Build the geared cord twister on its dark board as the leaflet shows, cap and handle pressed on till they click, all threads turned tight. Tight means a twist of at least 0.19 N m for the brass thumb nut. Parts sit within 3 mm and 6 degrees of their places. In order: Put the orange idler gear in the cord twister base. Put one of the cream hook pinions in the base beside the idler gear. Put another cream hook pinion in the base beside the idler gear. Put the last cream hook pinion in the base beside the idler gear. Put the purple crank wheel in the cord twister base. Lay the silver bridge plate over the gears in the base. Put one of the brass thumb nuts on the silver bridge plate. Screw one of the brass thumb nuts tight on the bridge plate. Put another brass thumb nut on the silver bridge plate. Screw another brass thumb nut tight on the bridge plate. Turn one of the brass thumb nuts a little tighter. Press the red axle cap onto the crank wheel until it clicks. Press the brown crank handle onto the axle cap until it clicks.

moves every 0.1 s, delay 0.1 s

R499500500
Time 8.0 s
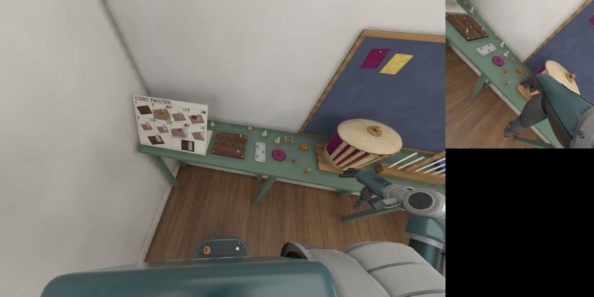C558 R618641297500600500496500600096t515488623i521606624m504606625r487607622l472604602e583613203

Rm500498500
Ri498500500m500481499r500489501l500498501
Ri496500500m500456485r500458494l502476507
Ri495500500m502444462r502436467l506446496
Rm502457456r503447447l507438468
Ri498500500m502481467r502475452l504461454
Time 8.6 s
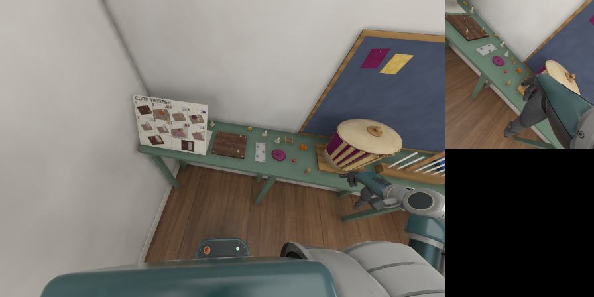C558 R618641297500600500496500600074t515488623i516605624m505548592r489543593l477552599e583613203

Rl501488464
Rm500499493l501500483
Rm500500496r500500498l501500495
R498499501l501499497
R496499505l500500498
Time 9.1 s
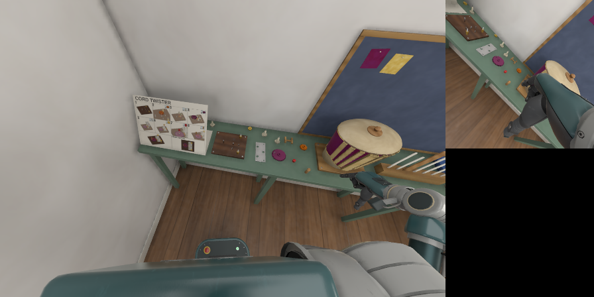C558 R618641297500600500496500600072t515488623i516605624m506544575r490540567l479539561e583613203

R492498512501499501500
R487497521502497502500
R483496530503496503500e510501517
R478495537504496504500e513500521
R473492542504495504500e514500526
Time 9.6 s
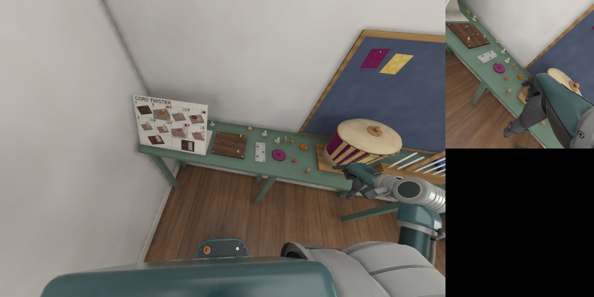C558 R612640307497600503492496600072t515488623i516605624m506544575r490540566l478539560e585614208

R468490545504494504500e515499531
R465487548504494504500e517497534
R462485549504494504500e518495536
R460483548504493504500e518492539
R459482545503493504500e519488540
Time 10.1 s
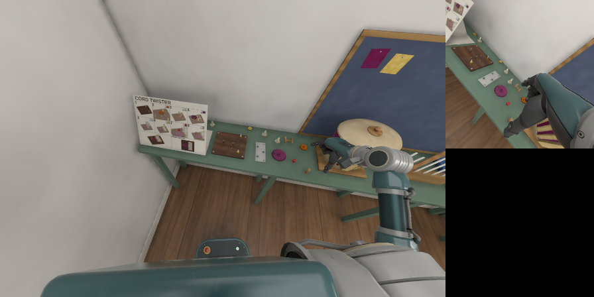C558 R593633334488599509480489597072t515488623i516605624m506544575r490540566l478539560e595611228

R460482542502494503500e520484540
R463483538501495501500e520480539
R467483533501496500500e519476536
R473485528500498500500e519472533
R479487523499499499500e519469530
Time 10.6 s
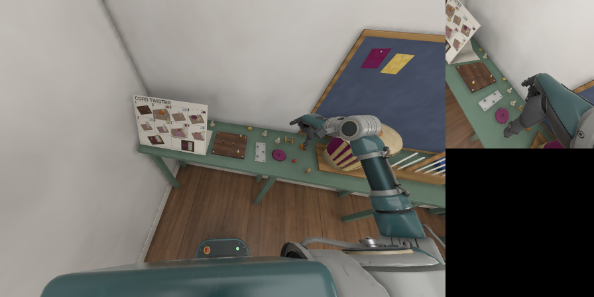C558 R577626351486599508473488596072t515488623i516605624m506544575r490540566l478539560e604603244

R487489519498501498500e519466527
R495491516498503497500e518464522
R503493512498505496500e517463517
R511495509498506496500e515464512
R518496505497507496500e514465508
